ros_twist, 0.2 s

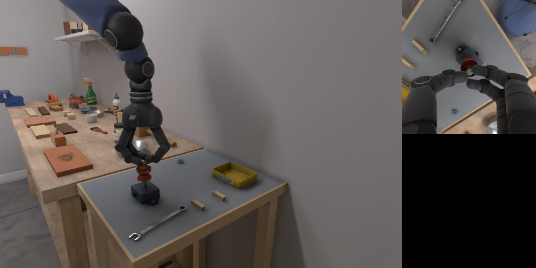R 545 -536 110, -1 0 -100, -17 99 0, 1, tips 0 -13 159, 15 14 161, -15 6 158. Base. Camera -61 -886 405, 92 27 -29, 29 -96 1

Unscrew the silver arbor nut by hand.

twist: {linear: {x: -0.005, y: 0.011, z: 0.000}, angular: {x: 0.01, y: 0.01, z: 1.85}}
gripper: {position: 0.000}
thumb: {thumb_x: 0.000, thumb_y: 0.000, thumb_z: 0.000}
index: {index_x: 0.000, index_y: 0.000, index_z: 0.000}
middle: {middle_x: 0.000, middle_y: 0.000, middle_z: 0.000}
cmd_vel: {linear: {x: 0.000, y: 0.000}, angular: {z: 0.00}}
